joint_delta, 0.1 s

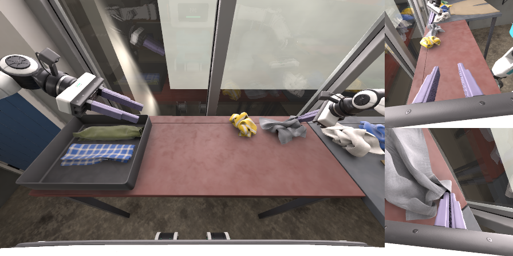R joints 88 70 -104 72 95 -42 -52, 600 -535 828, 53 2 -85, 68 -61 41, 2. L joints 88 69 -88 97 146 -66 -75, 453 176 1007, 0 -87 -50, -100 0 0, 44. Torso joints 314. Base. Head 0 49. Camera 148 0 1280, 66 0 -75, 0 -100 0

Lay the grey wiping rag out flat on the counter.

R516516505524486481512498 B500500500
